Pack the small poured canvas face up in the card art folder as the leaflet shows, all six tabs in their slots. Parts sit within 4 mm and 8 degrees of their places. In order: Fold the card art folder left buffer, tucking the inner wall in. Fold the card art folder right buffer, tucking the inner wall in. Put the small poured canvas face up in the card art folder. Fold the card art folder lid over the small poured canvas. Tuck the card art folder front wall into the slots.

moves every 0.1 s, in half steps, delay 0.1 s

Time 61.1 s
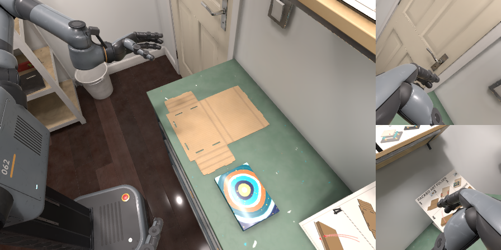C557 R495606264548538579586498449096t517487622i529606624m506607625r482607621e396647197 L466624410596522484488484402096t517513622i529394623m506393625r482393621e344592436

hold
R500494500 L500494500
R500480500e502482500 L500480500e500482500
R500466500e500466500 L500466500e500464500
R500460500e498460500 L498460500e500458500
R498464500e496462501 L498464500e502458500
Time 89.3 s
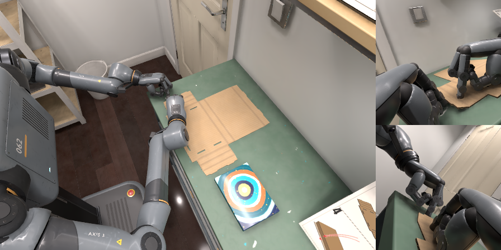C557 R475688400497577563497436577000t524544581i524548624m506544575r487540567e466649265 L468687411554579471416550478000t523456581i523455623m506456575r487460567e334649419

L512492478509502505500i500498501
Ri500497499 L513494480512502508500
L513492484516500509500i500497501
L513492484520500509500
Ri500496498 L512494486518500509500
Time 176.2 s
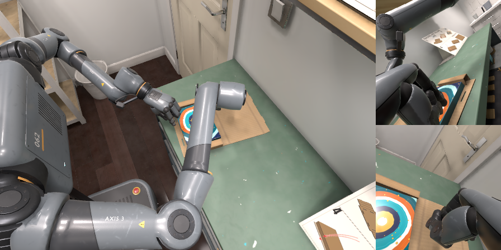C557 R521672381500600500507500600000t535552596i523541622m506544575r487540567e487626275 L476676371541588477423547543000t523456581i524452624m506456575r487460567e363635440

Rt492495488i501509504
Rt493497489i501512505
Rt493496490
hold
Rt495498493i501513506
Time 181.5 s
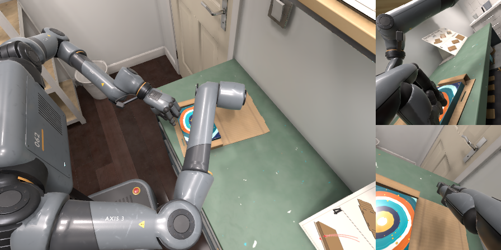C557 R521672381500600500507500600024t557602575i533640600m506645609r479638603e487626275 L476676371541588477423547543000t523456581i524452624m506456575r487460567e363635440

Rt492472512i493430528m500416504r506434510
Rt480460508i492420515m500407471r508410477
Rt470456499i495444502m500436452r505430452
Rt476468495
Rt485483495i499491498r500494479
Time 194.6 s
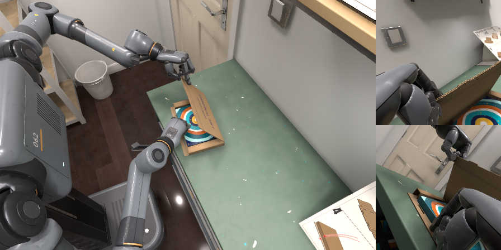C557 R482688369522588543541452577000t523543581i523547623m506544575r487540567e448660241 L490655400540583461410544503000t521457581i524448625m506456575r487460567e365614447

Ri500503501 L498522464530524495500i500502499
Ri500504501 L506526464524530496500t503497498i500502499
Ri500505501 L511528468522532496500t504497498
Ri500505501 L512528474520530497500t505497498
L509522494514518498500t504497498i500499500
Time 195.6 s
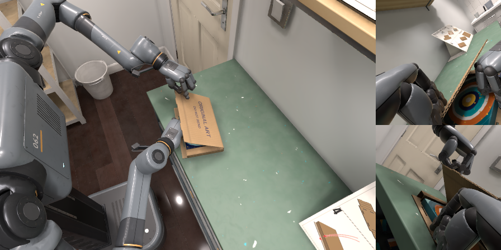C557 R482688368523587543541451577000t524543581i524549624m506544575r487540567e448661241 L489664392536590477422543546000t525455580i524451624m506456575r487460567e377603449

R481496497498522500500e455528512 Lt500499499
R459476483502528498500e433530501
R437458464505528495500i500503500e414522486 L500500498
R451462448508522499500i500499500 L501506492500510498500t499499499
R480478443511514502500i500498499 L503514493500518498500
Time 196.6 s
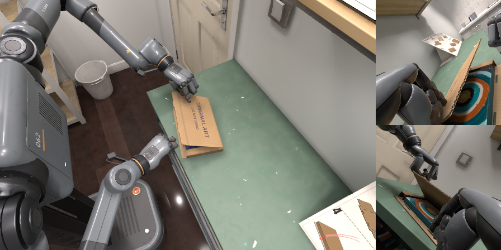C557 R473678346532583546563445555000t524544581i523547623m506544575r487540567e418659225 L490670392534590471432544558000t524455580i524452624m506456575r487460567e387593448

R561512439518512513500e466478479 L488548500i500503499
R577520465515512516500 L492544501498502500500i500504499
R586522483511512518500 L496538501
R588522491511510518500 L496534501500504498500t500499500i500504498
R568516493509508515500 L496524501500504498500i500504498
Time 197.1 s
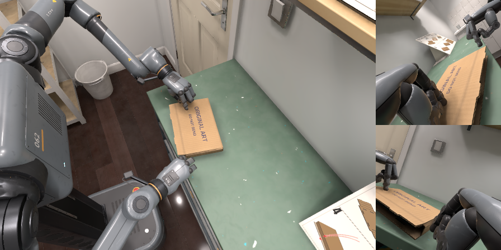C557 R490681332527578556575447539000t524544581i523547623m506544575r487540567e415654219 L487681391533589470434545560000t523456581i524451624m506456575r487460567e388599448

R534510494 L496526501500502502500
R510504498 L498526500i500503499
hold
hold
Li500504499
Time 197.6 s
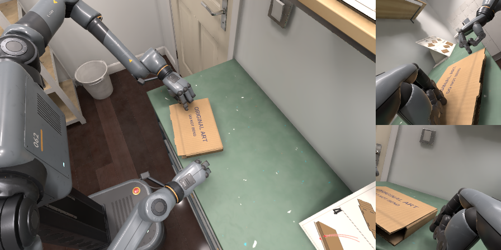C557 R498683331523578558580450534000t524544581i523547623m506544575r487540567e421655220 L487681392534588468436547561000t524455581i524449625m506456575r487460567e389599448

Li500505498
R504504501 Li499506498
Li499508497
hold
Li499510496
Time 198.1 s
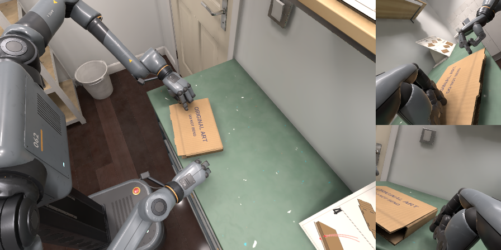C557 R498684331524578558580450534000t524544581i523547623m506544575r487540567e420655220 L487681392534588468436547561000t524455581i524450625m506456575r487460567e389599448

Li499510496
R503504504 Li499510496
R499510520 Li499510496
R498516535 Li499510496
R497514531
R498506523
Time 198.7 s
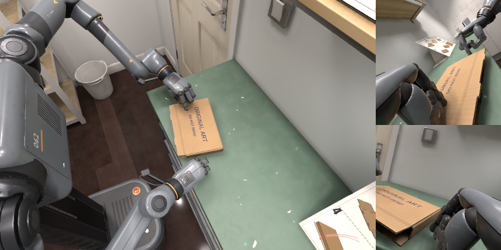C557 R498686335524578558580450534000t524544581i523547623m506544575r487540567e421658224 L487681391534588468436547561000t523456580i524452624m506456575r487460567e389599448

R499502518 Li499510496
R501500516i500503501
R498502514i500503502
R496502515 L494524503
Ri500504502
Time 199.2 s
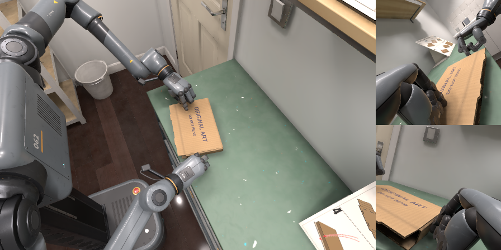C557 R498686338524578558580450534000t524544581i523544622m506544575r487540567e422660226 L487681391534588468436547561000t523456581i523453624m506456575r487460567e389599448

hold
Ri500504502
Ri500505502
R497500509i500506502
R501494496500498500500 Li499507497
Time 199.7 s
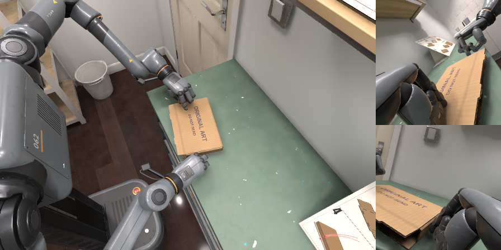C557 R498686338524578558580450534000t524543581i523544623m506544575r487540567e422660226 L487681391534589468436547561000t523456581i523454623m506456575r487460567e389599448

R503482481496502499500i501506502e510476474 L498526500
R493464483489512496500i500505502
R479452497482520491500i500501500 Li499507497
R475450510480526489500i500498499
R477454522480528489500i500497499 L498524500
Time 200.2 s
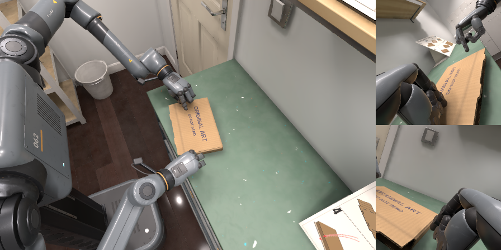C557 R495677336533582547580449531000t524544581i524549624m506544575r487540567e423657224 L487681391534588468436547561000t523456581i523453624m506456575r487460567e389599448

R482464550480528491500i500497499 Lt500499500i500506498
R485472578481528495500e534566628
R488480597481528495500i500499500e536558654
R489486605483528495500i500501500e530542663 Li499506497
R489488605483526495500e541516657 L496526503
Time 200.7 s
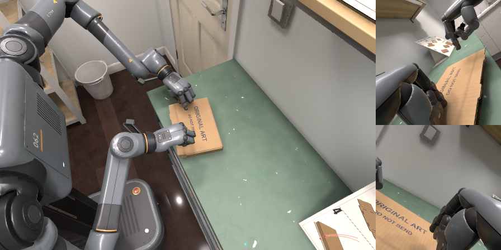C557 R490669353549584521583447518000t524544581i523546623m506544575r487540567e428672252 L487681391534588468436547561000t523456581i523454623m506456575r487460567e389599448

R490488599485524496500e548496642
R496492560491516497500i500498500e529490584 L498526500
R501498518 Li500505498
R504502499
Ri500499500
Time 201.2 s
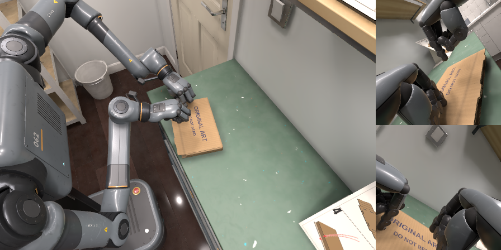C557 R488666369554584506583445509000t524544581i523545623m506544575r487540567e436673280 L487681391534588468436547561000t523456581i524453624m506456575r487460567e389599448

Ri500501500 Li499506498
Li499506497
Li499507497
R502502502i500501501
Li499509496
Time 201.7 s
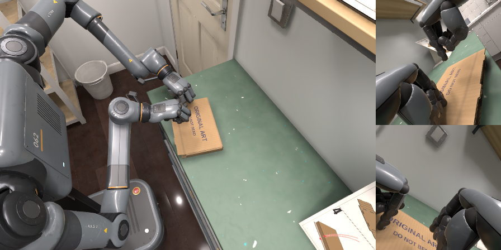C557 R488667369554584507583445510000t524543581i523546623m506544575r487540567e436673280 L487681391534588468436547561000t523456581i523453624m506456575r487460567e389599448

Li499508497
R504502501
Ri500499500
Rt500501502i500502501 Li499507497
Rt499500514i501517504
Rt497483536i503532505
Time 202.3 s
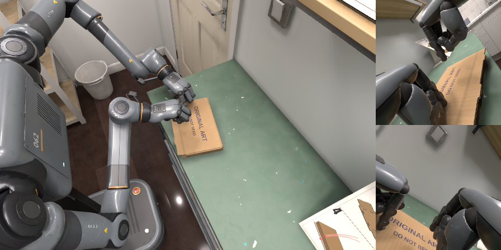C557 R488667369554584507583445510000t524544582i524549624m506544575r487540567e436673280 L487681391534588468436547561000t523456581i523453624m506456575r487460567e389599448

Rt493455541i504549500
R502502502t495445527
hold
Rt499481498i501512497 Li499507497
Rt500493498
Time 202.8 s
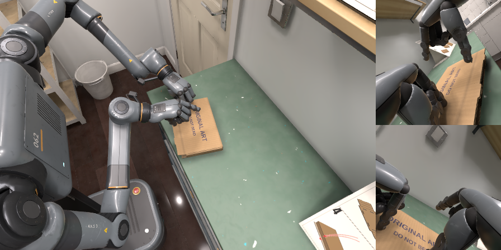C557 R488667369554584507583445510064t518492623i528600626m506544575r487540567e436673280 L487681391534588468436547561000t523456581i523453624m506456575r487460567e389599448

hold
Rt500498499i500503499
hold
Li499506497
hold
hold
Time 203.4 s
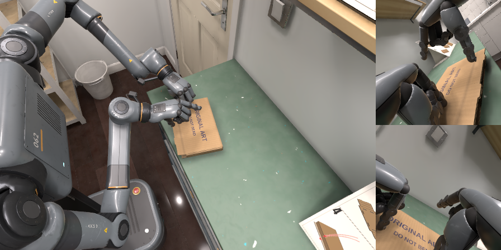C557 R488667369554584507583445510071t517487622i529605624m506544575r487540567e436673280 L487681391534588468436547561000t523456581i523453624m506456575r487460567e389599448

Li499508497
Li499507497
Li499508497
Li499506497
hold
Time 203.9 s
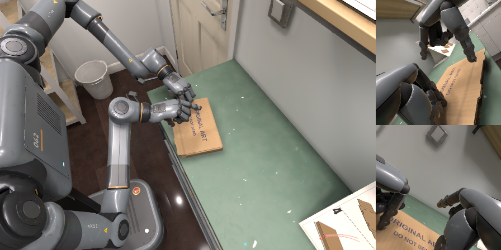C557 R488667369554584507583445510071t517487621i529605624m506544575r487540567e436673280 L487681391534588468436547561000t523456581i523453624m506456575r487460567e389599448

hold
hold
Li500505498
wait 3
Li499506497
hold
hold
Li500504498
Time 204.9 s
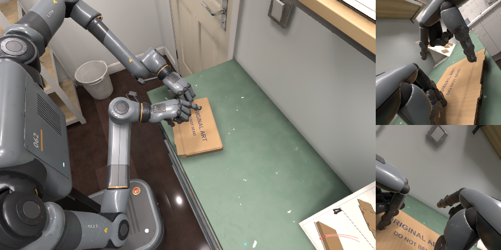C557 R488667369554584507583445510071t517487621i529605624m506544575r487540567e436673280 L487681391534588468436547561000t523456581i523453624m506456575r487460567e389599448

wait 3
Li499510496
Li500506498
Li499512495
hold
Li499512494
hold
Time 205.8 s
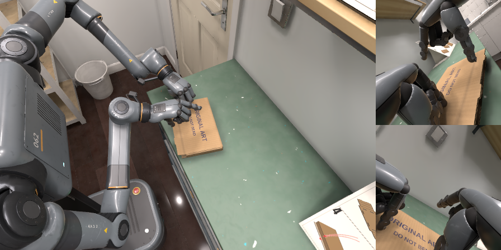C557 R488667369554584507583445510071t517487621i529605624m506544575r487540567e436673280 L487681391534588468436547561000t523456581i523454623m506456575r487460567e389599448

hold
hold
Li499511494
hold
Li499512494
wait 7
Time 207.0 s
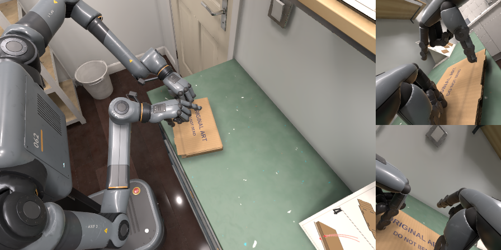C557 R488667369554584507583445510071t517487621i529605624m506544575r487540567e436673280 L487681391534588468436547561000t523456581i523455623m506456575r487460567e389599448

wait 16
R511518502
R519532503
R514528502
R508522501
R505518503
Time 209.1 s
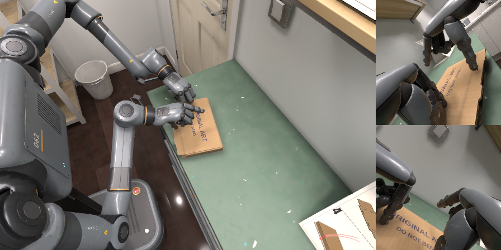C557 R491672369554584506583445510071t517487621i529605624m506544575r487540567e436673279 L487681391534588468436547561000t523456581i523455623m506456575r487460567e389599448

R505518503
R505518503498500500500
Rt501500500
R506514501
hold
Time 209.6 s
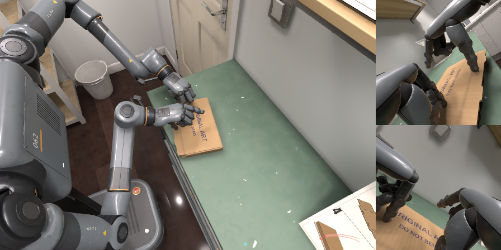C557 R490673369553585507584447510069t516488622i529605624m506544575r487540567e435673279 L487681391534588468436547561000t523456581i523455623m506456575r487460567e389599448

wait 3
Rt502499499
hold
Rt502500500
Rt502502501
Rt502504501
Rt502505501
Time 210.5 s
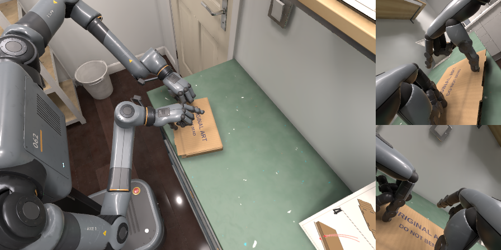C557 R490673369553585507584447510070t517488621i529605624m506544575r487540567e435673279 L487681391534588468436547561000t523456581i523455623m506456575r487460567e389599448

hold
Rt503504501
R509512503499500496500
hold
hold
hold
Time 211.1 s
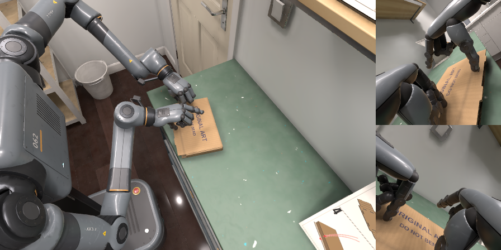C557 R490673369552585507584447511069t517489621i529605624m506544575r487540567e435673278 L487681391534588468436547561000t523456581i523455623m506456575r487460567e389599448

hold
hold
hold
hold
hold
hold
hold
hold
hold
hold
hold
hold
hold
hold
Rt503503501
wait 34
R502512502
R496514501
R494516501t503502501
R496520501
R498526502
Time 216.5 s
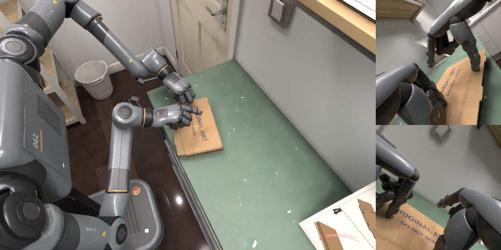C557 R488673369553585507584447511063t518495623i529605624m506544575r487540567e434673278 L487681391534588468436547561000t523456581i523455623m506456575r487460567e389599448

R500528502
R504528501t503496500
R507526503t503494499
Rt503495500
Rt503494499
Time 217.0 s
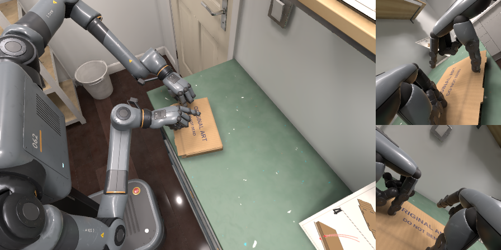C557 R487674368553585507584447510057t518501624i529605624m506544575r487540567e433674277 L487681391534588468436547561000t523456581i523455623m506456575r487460567e389599448

hold
hold
Rt504494499
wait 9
Rt505494499
hold
hold
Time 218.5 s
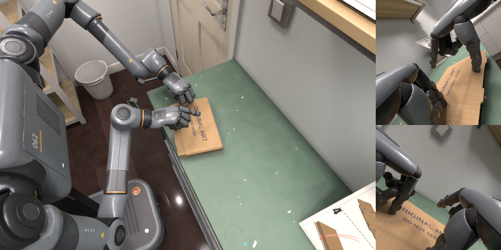C557 R487675368552585507584447511057t518501624i529605624m506544575r487540567e433674277 L487681391534588468436547561000t523456581i523455623m506456575r487460567e389599448

Rt505494500
hold
hold
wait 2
Rt505493499
hold
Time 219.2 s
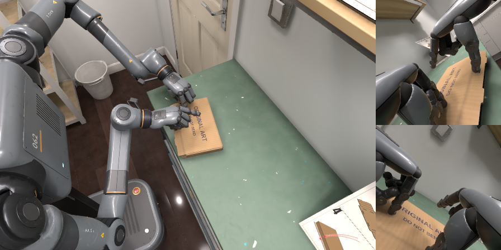C557 R487674368553585507584447511057t519501625i529605624m506544575r487540567e433674277 L487681391534588468436547561000t523456581i523455623m506456575r487460567e389599448

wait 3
Rt504492499
hold
Rt504492498
Rt504491498
hold
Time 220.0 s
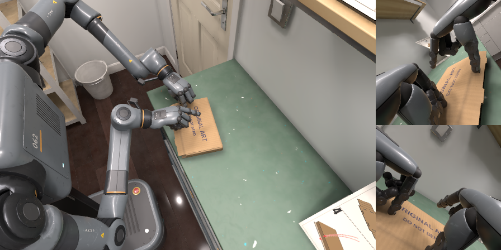C557 R487674368553585507584447511057t519501625i529605624m506544575r487540567e433674277 L487681391534588468436547561000t523456581i523455623m506456575r487460567e389599448

hold
hold
hold
Rt504492499
hold
Rt504493499
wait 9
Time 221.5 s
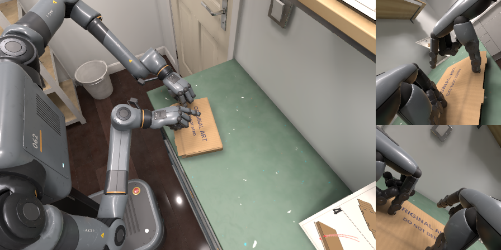C557 R487675368553585507584447511057t519500625i529605624m506544575r487540567e433674277 L487681391534588468436547561000t523456581i523455623m506456575r487460567e389599448

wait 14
Rt505493499
hold
hold
hold
hold
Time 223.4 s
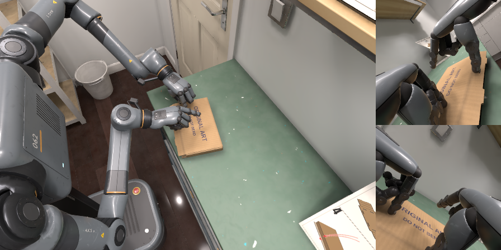C557 R487675368553585507584447511057t519500625i529605624m506544575r487540567e433674277 L487681391534588468436547561000t523456581i523455623m506456575r487460567e389599448

hold
hold
Rt504493499
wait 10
R509518505
R513512506498502500500
R517504505498502502500
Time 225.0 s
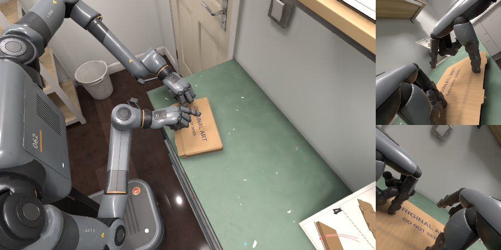C557 R487675368552585507584447511058t519500625i529605624m506544575r487540567e434674277 L487681391534588468436547561000t523456581i523455623m506456575r487460567e389599448

R517496505499502508500t504493498
R511492504498500513500t503497499
R505496503498500513500t501496499
R498502502500500510500t496496500e501498508
R498504500t495496499
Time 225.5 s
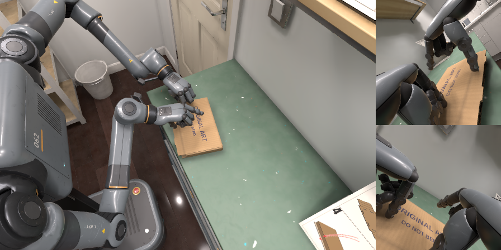C557 R489673369543590505589457511066t522492623i529605624m506544575r487540567e433673281 L487681391534588468436547561000t523456581i523455623m506456575r487460567e389599448

Rt496496499
hold
hold
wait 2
R502510502
R500514502500500498500
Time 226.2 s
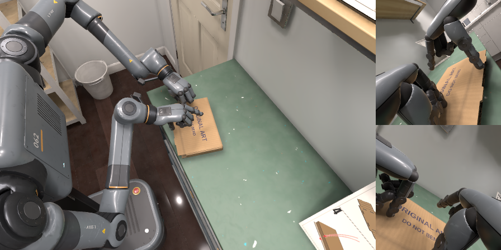C557 R489673369542590506590457511071t517487622i529605624m506544575r487540567e434673281 L487681391534588468436547561000t523456581i523455623m506456575r487460567e389599448

R498514500499500492500
R496514501500500488500
R494516501502502487500
R496516501502502487500
R498516500
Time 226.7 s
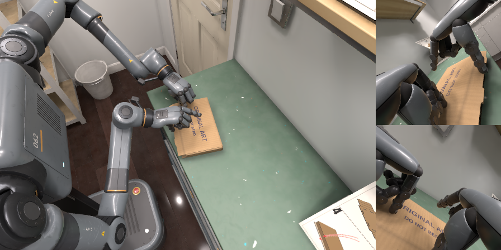C557 R487676368550586506586450510069t517489622i529605624m506544575r487540567e433674278 L487681391534588468436547561000t523456581i523455623m506456575r487460567e389599448

R502514502499500496500
Rt500496499
hold
Rt500495498
R506514501t501494498 L497524505
R506514501499500494500t501493498 L499514504
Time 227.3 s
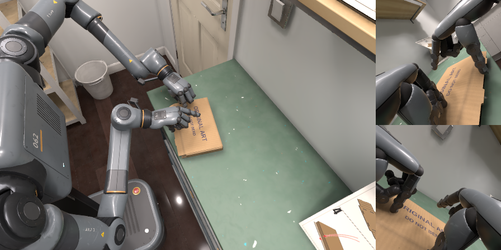C557 R487676368552585507585448510068t516490623i529605624m506544575r487540567e433674277 L487681391534588468436547561000t523456581i523455623m506456575r487460567e389599448

R504516501499500492500 L500502502
R504516501499500492500t501493498 L511486502503502504500
L529474501505508503500
Rt501493498 L564476495505514505500i500498501
L594492492507516507500i501493503e617466462
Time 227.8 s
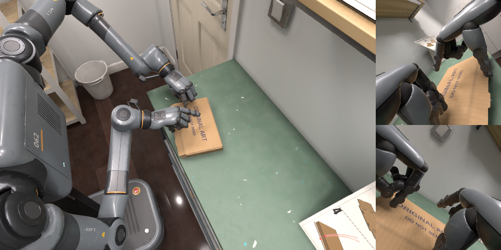C557 R487676369555584507583445510069t516489622i529605624m506544575r487540567e434674277 L489678391532590469437544564000t523457581i523461620m506456575r487460567e393595448

L607498488507518507500i501492504
L604500480507518507500
R502514500t502494498 L586504457509518505500
L565508438509516505500
L545516440507512505500
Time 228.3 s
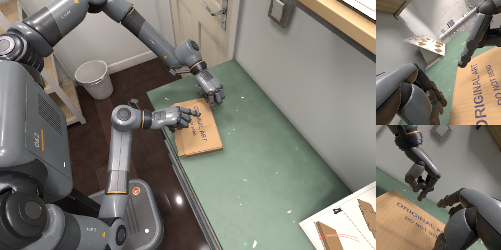C557 R487676369554584507583445510071t516487622i529605624m506544575r487540567e434674277 L515677386521593471447536577000t523456581i524452624m506456575r487460567e424590433

L532524450507508503500
L514530473
L501532492
Rt500502501 L496520501500500500500
Rt499505502
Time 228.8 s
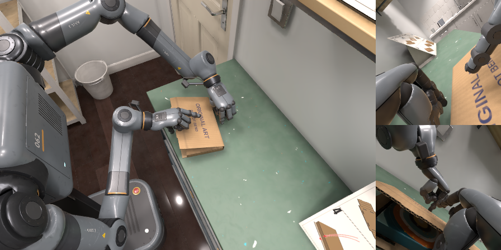C557 R488678368555583506583445510076t518482620i529605624m506544575r487540567e434674276 L521683375516595474451531582000t523456581i524452624m506456575r487460567e434594424

hold
hold
Rm500500501
hold
R498500498
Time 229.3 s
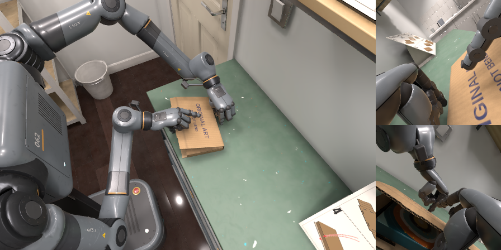C557 R487677369556583506582444510071t517487622i529605624m506544575r487540567e434674276 L521684375516595474451531582000t523456581i524452624m506456575r487460567e434595424

L500502500
Rm500499500
hold
hold
R500466500499500506500
R502432500498500513500
